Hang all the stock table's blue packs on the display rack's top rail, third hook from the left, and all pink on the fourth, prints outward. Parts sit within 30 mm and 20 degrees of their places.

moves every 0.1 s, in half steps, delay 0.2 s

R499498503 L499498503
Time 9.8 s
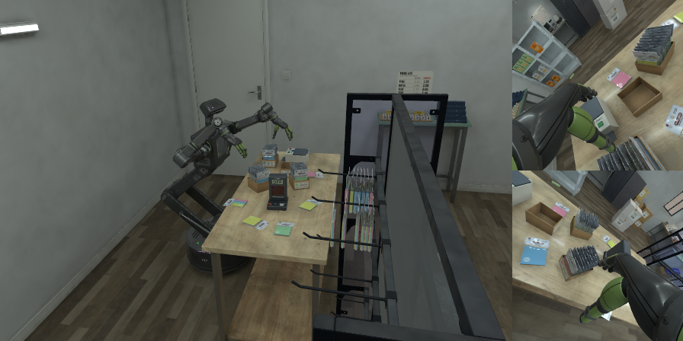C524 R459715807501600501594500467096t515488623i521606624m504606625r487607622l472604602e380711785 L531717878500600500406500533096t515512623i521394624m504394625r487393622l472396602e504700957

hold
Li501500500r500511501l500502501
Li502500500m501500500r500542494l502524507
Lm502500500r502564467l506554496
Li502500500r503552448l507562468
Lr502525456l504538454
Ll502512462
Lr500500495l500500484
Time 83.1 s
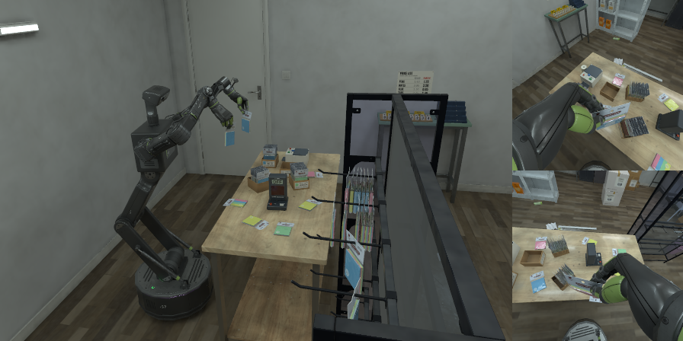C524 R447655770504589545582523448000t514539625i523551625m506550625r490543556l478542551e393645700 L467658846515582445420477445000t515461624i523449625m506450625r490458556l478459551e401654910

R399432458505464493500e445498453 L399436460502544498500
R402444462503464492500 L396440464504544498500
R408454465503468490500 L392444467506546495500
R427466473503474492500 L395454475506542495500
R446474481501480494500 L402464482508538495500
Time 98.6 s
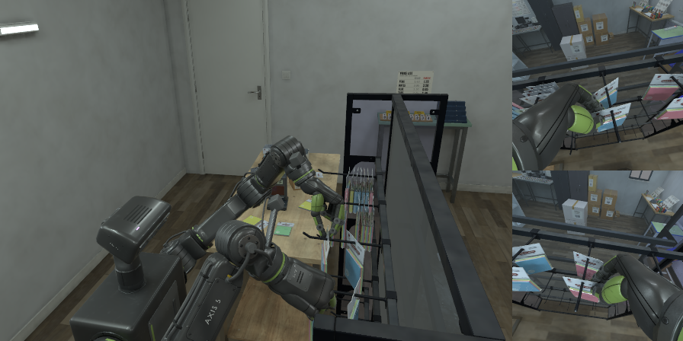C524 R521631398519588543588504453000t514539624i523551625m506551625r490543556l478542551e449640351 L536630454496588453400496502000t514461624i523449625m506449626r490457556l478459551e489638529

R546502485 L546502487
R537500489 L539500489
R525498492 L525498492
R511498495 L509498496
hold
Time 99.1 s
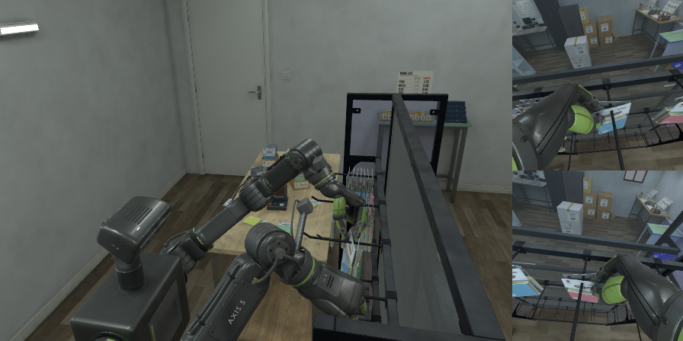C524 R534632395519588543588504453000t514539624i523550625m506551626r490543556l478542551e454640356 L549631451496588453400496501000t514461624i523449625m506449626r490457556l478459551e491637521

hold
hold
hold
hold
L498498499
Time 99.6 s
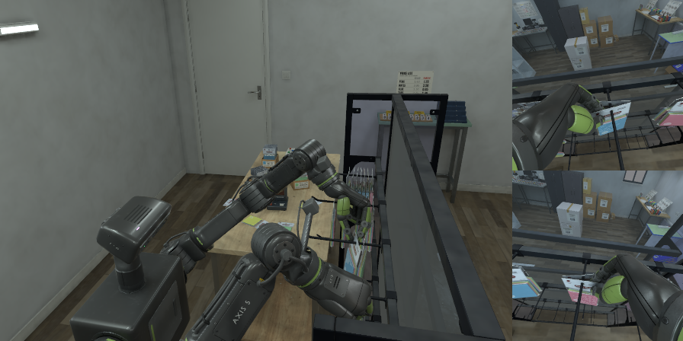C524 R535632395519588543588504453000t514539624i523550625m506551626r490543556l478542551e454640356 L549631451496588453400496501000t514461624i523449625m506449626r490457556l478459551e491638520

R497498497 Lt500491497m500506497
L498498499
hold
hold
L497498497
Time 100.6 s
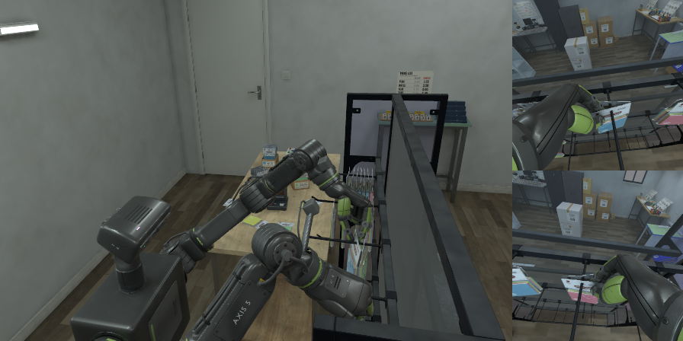C524 R535632395519588543588504453000t514539624i523550625m506551626r490543556l478542551e454640356 L549631451496588453400496501000t514462624i523449625m506449625r490457556l478459551e491638520

R489492496t500490500i501512500m500512500r500498503l500499503 L491490506t501510500i501487500m500487500r500501504l500501503
R489484490t501494500i500511500m500510500r501497504 L494484512t501506500i500490500m500489500
R486476485i500507500r500498506l501498506 L495476522m500493500r500502507l501502506
R481472482r500500504e488484501 L490470529r500501504l501501504
R452476489500496502500r500500503l500500503e476488483 L461476536500504502500
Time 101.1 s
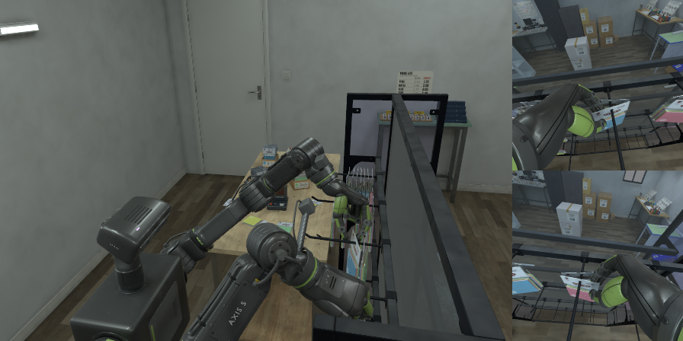C524 R532630393519588543588504453018t514530624i524562625m506563626r490540559l478540553e452639356 L548629452496588453400496501019t515470624i524437625m506437625r490458559l478460553e490637521

R418486503501490504500r500500502l500500502e467500465 L425488540501510504500r500500502l500500502
R398492511503486503500r500500502e463510457 L403494541501512504500r500500502
R394498514503484505500r500500502l501500502e464512461 L396498539501512506500r500500502l500500502
R397504518502484508500r500500502e465512465 L397506534501512506500r500500502
R400510519501486506500l501500501 L401512531499512506500
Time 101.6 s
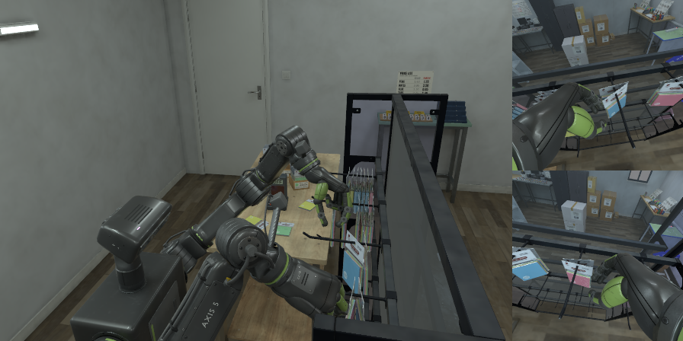C524 R514626393514588545591506460019t515530624i523563625m506564626r490540564l478539558e443639347 L532625462491588454400494507019t515470624i523436625m506436626r490459564l478461558e486637535

R402516519501486506500 L402518529500512508500l501500501e479514552
R400520519501486506500 L400522527502510508500
R404520520503488505500 L403520525501510506500
R414518518503490505500 L413518522501510504500
R432514516501490506500 L432514518501508504500
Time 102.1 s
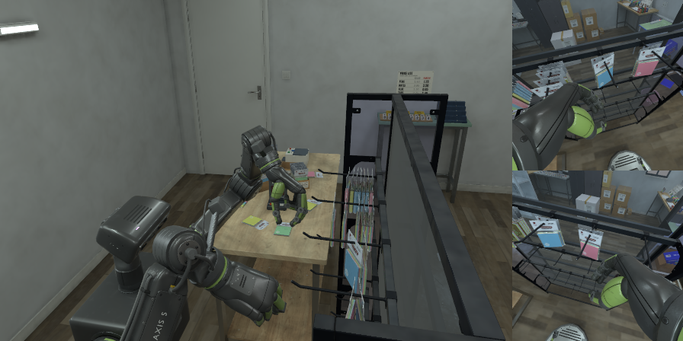C524 R488630398505588548595511471019t515530624i523563625m506564626r490540566l479539559e434643338 L505630470482588456402489517019t515470624i523436625m506436626r490459566l479461560e480642549

R451510511501492504500 L450510514501506504500
R473506506 L473506506
L488502503
hold
L498498500
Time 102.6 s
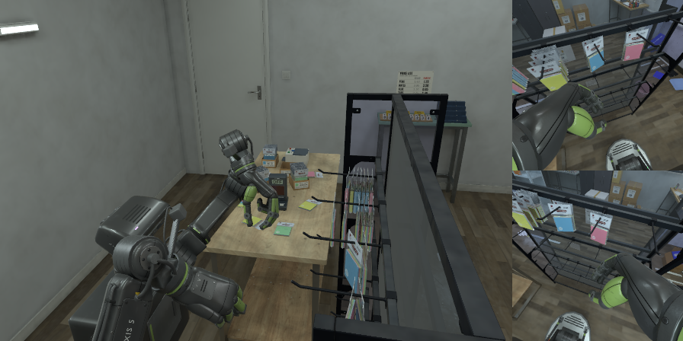C524 R474634401500587549596513477019t515530624i523563625m506564626r490540566l479539559e430645335 L491634474478588457403487522019t515470624i523436625m506436626r490459566l479461560e478644553

hold
hold
hold
R495496503 L496498501
hold
hold
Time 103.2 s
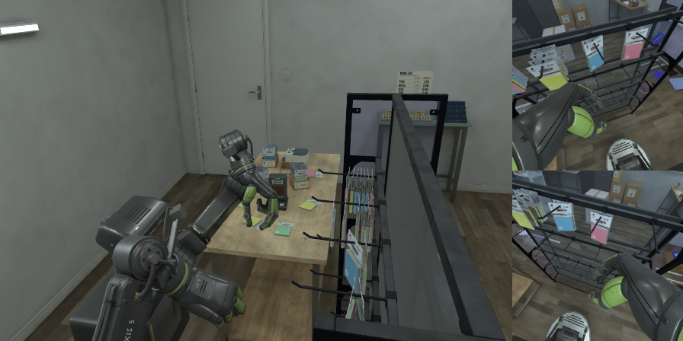C524 R474633401499587549596514477019t515530624i523563625m506564626r490540566l479539559e430645335 L491634474478588457403487522019t515470624i523436625m506436626r490459566l479461560e478643553

hold
B500501500
B498504500
B494508501
R497498505 B491514501
B488520502
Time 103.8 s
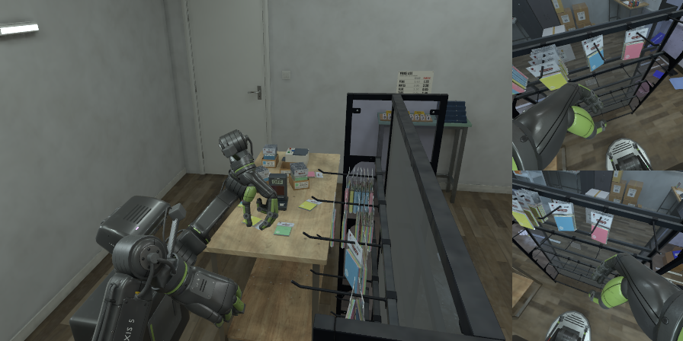C524 R474634402499587549596514477019t515530624i523563625m506564626r490540566l479539559e430645337 L491634475478588457403486522019t515470624i523436625m506436626r490459566l479461560e477643555

B485525502
B481529503
B479533503
B476537503
B474542504
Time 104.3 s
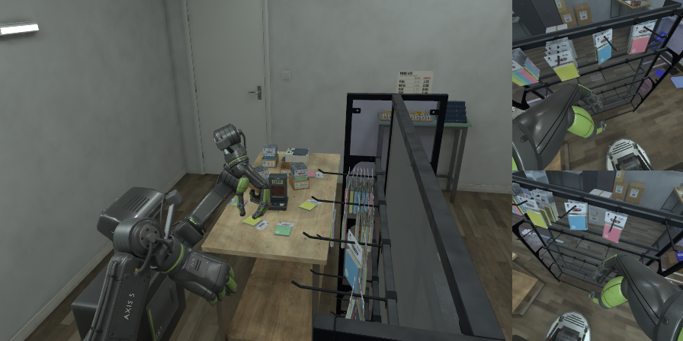C524 R468633419499587549597514478019t515530624i523563625m506564626r490540566l479539559e426645353 L485634492478588457403487521019t515470624i523436625m506436626r490459566l479461560e471644571

L497498505 B471546504
B469549504
B467551505
B465555505
B464557505
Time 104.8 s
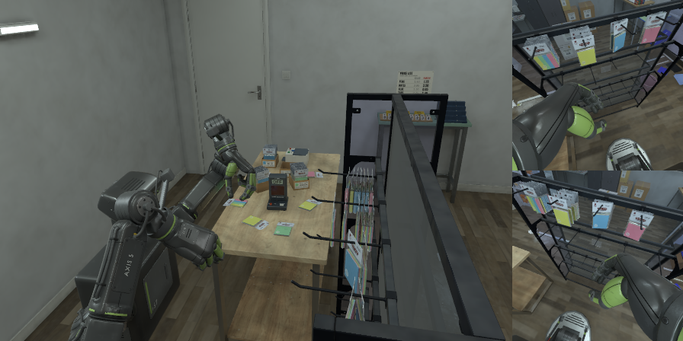C524 R459633448498587549597514480019t515530624i523563625m506564626r490540566l479539559e417645381 L474634521479588457403486520019t515470624i523436625m506436626r490459566l479461560e459644601

B463560505
B462561506
B461561506
B460562505
B460562505
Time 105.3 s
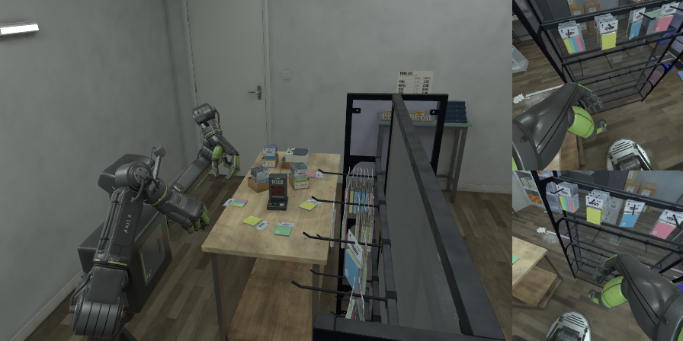C524 R447633485497587549597514482019t515530624i523563625m506564626r490540566l479539559e406645418 L460634559480588456403486518019t515470624i523436625m506436626r490459566l479461560e443643638

B461562506
B461561506
B462560505
B463559505
B464557505
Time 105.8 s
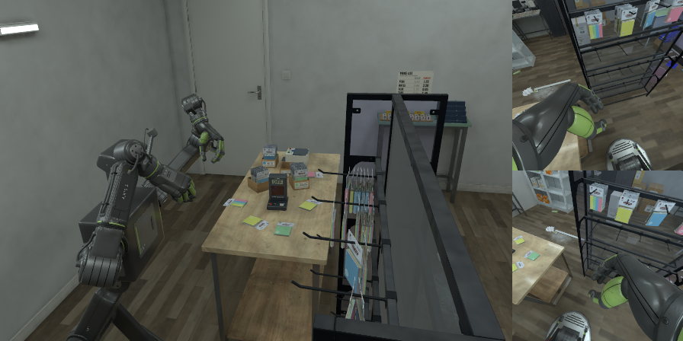C524 R432633523496587549598514483019t515530624i523563625m506564626r490540566l479539559e394645455 L445634598481588456402487516019t515470624i523436625m506436626r490459566l479461560e427644675

B466554505
B467552505
B469549504
B472544504
B474541504
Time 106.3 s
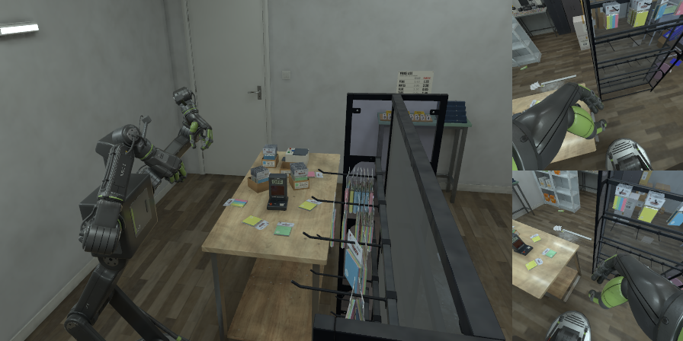C524 R420633557495587548598514485019t515530624i523563625m506564626r490540566l479539559e382645487 L430634631482588455402487514019t515470624i523436625m506436626r490459566l479461560e411644708

B477537503
B480532503
B482528503
B485523502
B489519501
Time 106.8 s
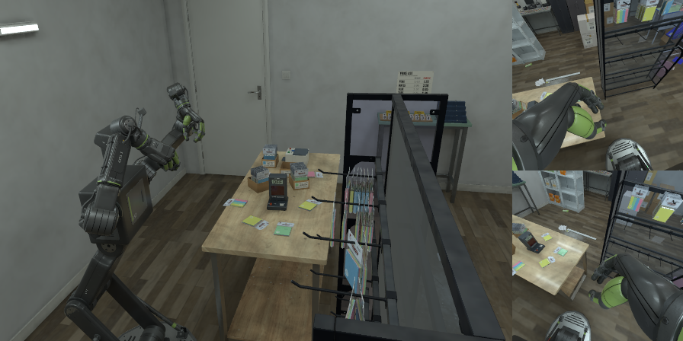C524 R411633578495587548598514486019t515530624i523563625m506564626r490540566l479539559e374645508 L421634653482588455402487513019t515470624i523436625m506436626r490459566l479461560e400643730

B492513501
B495508501
hold
B500503500
B499508500
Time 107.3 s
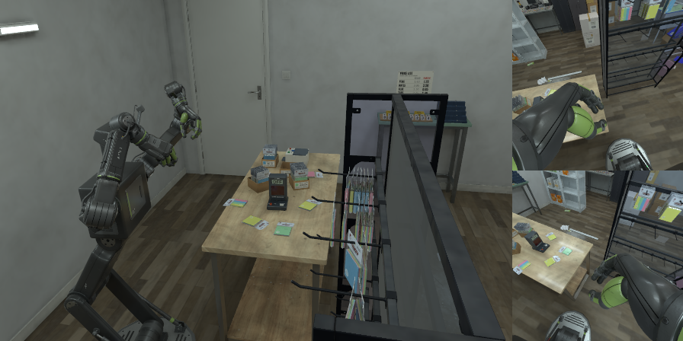C524 R408633585494587548598514487019t515530624i523563625m506564626r490540566l479539559e372645515 L417634660482588455402487512019t515470624i523436625m506436626r490459566l479461560e397643737

B498514500
B497520501
B496525502
B496531502
B496535501
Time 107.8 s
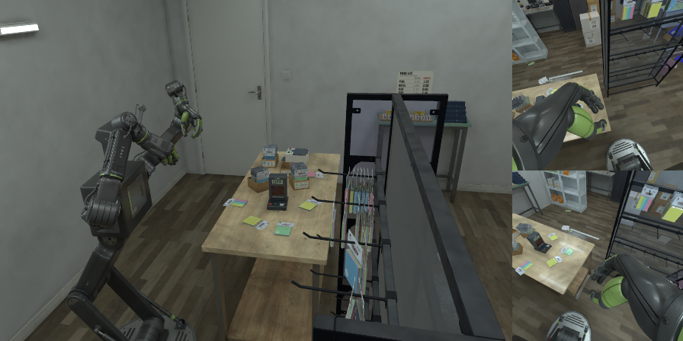C524 R408633593494587549598514487019t515530624i523563625m506564626r490540566l479539559e372645524 L418634668482588455402487512019t515470624i523436625m506436626r490459566l479461560e396644746

B495539501
B494543502
B493548502
B493552502
B493555503
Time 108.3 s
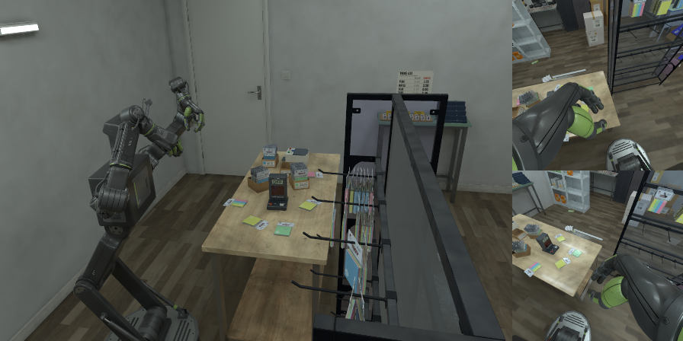C524 R409634615494587549598514488019t515530624i523563625m506564626r490540566l479539559e372645546 L417634690483588455402486512019t515470624i523436625m506436626r490459566l479461560e396643768

B492557503
B491560503
B491562503
B492563503
B492564503
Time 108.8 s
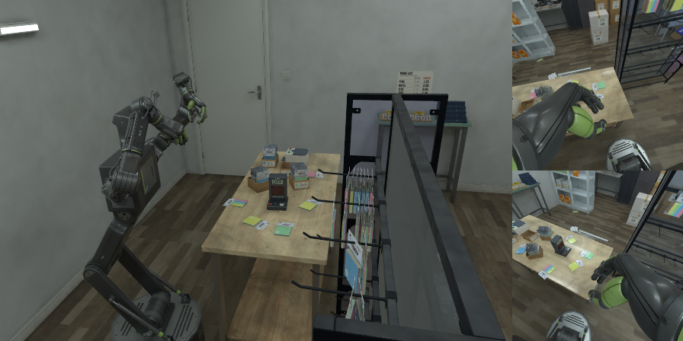C524 R408633649493587549598514489019t515530624i523563625m506564626r490540566l479539559e373645579 L416634724483588455401486510019t515470624i523436625m506436626r490459566l479461560e394643801

B491565503
B491566503
B491565503
B491564503
B491563502
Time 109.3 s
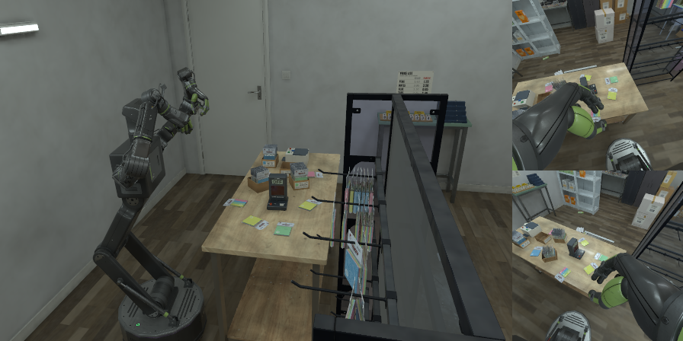C524 R408633686493587548599514490019t515530624i523563625m506564626r490540566l479539559e373645615 L415634761484588455401486509019t515470624i523436625m506436626r490459566l479461560e392643837

B492561502
B492558503
B493555503
B493553502
B493550502
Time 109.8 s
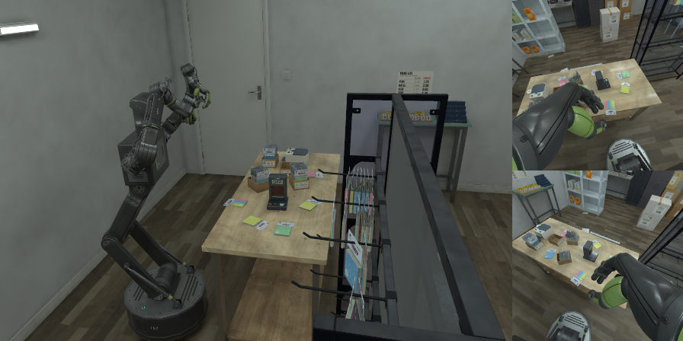C524 R407633720492587548599514491019t515530624i523563625m506564626r490540566l479539559e373645648 L413634795484588454401487508019t515470624i523436625m506436626r490459566l479461560e390644871

B494546502
B494541502
B495536502
B496532502
B497527501
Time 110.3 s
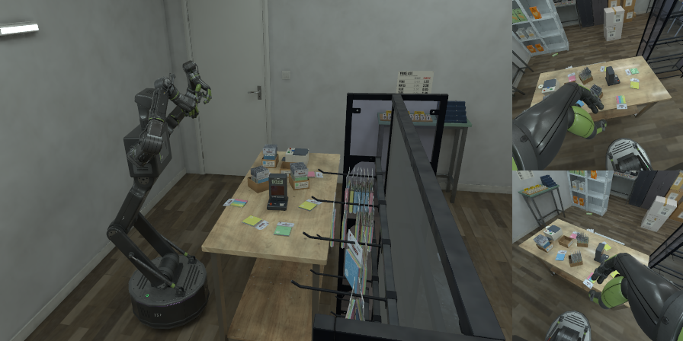C524 R406633745492587548599514492019t515530624i523563625m506564626r490540566l479539559e373645673 L412634820485587454401487508019t515470624i523436625m506436626r490459566l479461560e388643895

B497521501
L498498496 B498516501
B498511500
B499505500
hold
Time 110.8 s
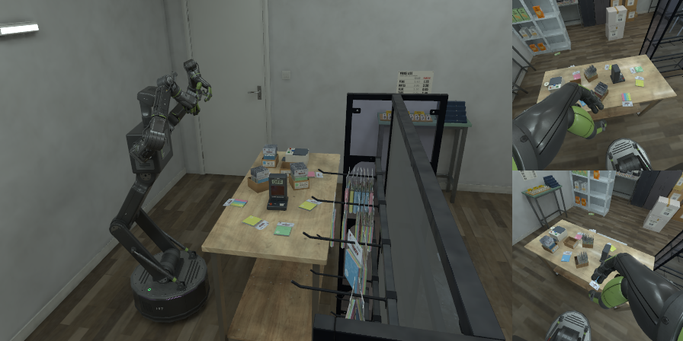C524 R406633756492587548599514492019t515530624i523563625m506564626r490540566l479539559e373645684 L411634831485587454401486507019t515470624i523436625m506436626r490459566l479461560e387643906

hold
hold
hold
hold
hold
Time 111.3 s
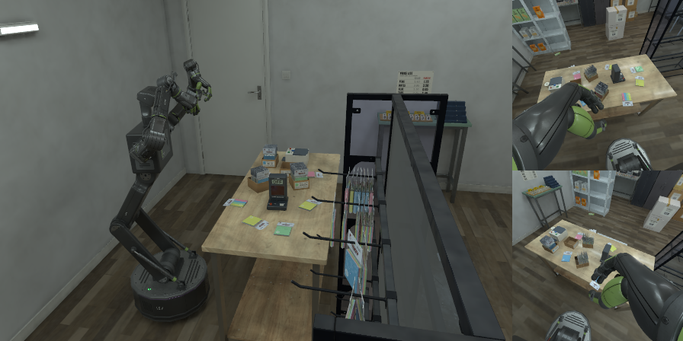C524 R406633755492587548599514492019t515530624i523563625m506564626r490540566l479539559e373645684 L411634830485588454401487507019t515470624i523436625m506436626r490459566l479461560e387643907

hold
hold
hold
R515506507500506502500 L518504501498492500500
R533512516500512504500 L540510505496484502500
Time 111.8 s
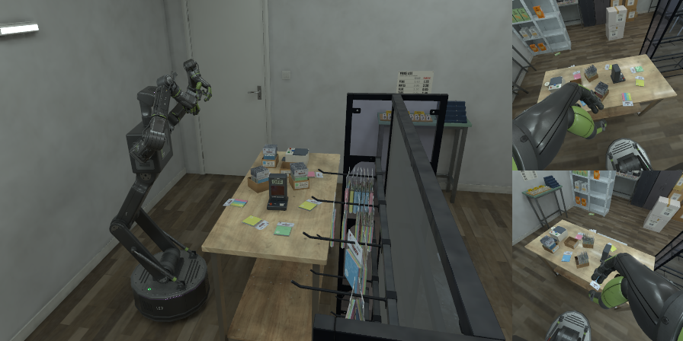C524 R406633756492587548599514492019t515530624i523563625m506564626r490540566l479539559e373645684 L411634830485588454401487507019t515470624i523436625m506436626r490459566l479461560e387643907

R558520528501518508500 L567518509492476505500
R575528536501522510500 L587524511490468507500
R585540542501526510500 L602534516492462507500
R590548543499530510500 L608544522492458505500
R586554544499532508500 L604550524494458502500e512520501
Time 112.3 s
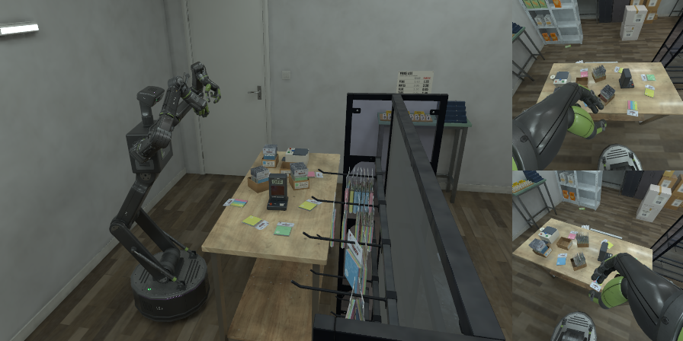C524 R422640763494587550594521475019t515530624i523563625m506564626r490540566l479539559e381644691 L431639833493584446403481484019t515470624i523436625m506436626r490459566l479461560e390647906

R582558546498532506500 L600554528494456502500e512518501
R578564546496532504500 L595558533496456502500e516522499
R576568548496530502500 L593564537498458502500e518522497
R574574549494530500500 L589570539500458500500
R570576549494528498500e541510561 L585572542502460498500
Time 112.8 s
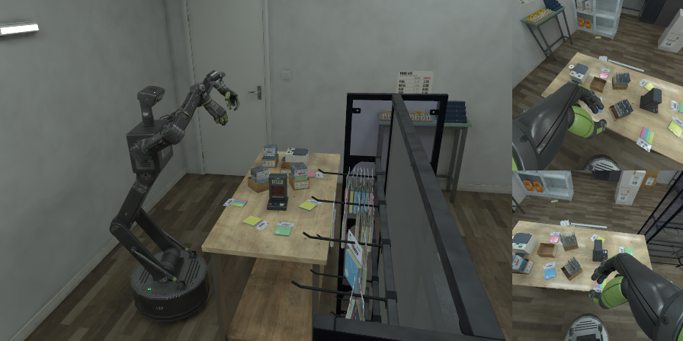C524 R446657776502588548582526448019t515530624i523563625m506564626r490540566l479539559e393645705 L460655841512581443417476449019t515470624i523436625m506436626r490459566l479461560e394653906

R562580549494528496500e537512561 L580576544504460498500
R554582552494526494500 L572578547506460498500
R548584555493524490500 L564582549508462497500
R544586557493524488500 L560586554510462495500
R539588561493522486500 L554590556514464495500e517526491
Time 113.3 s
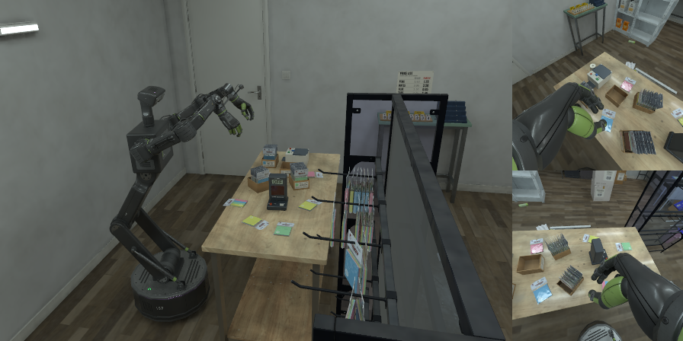C524 R464680790516590540567519428019t515530624i523563625m506564626r490540566l479539559e404649722 L483677854531583454441479422019t515470624i523436625m506436626r490459566l479461560e399660905

R533588564495520482500 L548592556514466493500e517526491
R523586568494518478500 L540592557515466491500
R515584569496516478500 L533592560517468491500
R510588557496512480500e522580573 L526594556517474493500
R509590537499508482500e520600547 L520594549514480495500
